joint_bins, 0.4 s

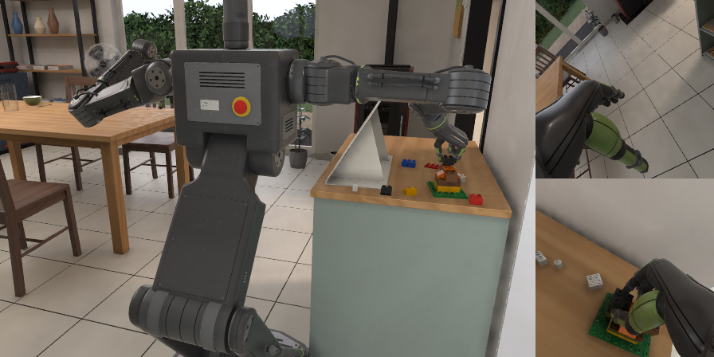R joints 93 97 -108 118 40 -72 119, 390 -539 905, 33 6 -94, 18 -98 0, 13, tips 18 28 124, 15 68 125, 7 45 63, -10 43 56, -22 42 51. L joints -3 69 34 118 72 -90 16, 387 444 1028, 0 0 -100, -100 0 0, 96, tips 15 12 123, 21 -106 124, 4 -106 125, -13 -107 122, -28 -104 102. Torso joints 401. Base. Camera -1017 -465 1265, 89 33 -31, 35 -94 0

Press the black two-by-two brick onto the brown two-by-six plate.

126 130 128 128 127 134 123 0 127 123 131 127 133 132 128 128 128 128 128 128 128 128 128 128 128 128 128 128 128 128 255 128 128 128 128 128 128 128 128 128 128 128 128 128 128 128 128 128 128 128
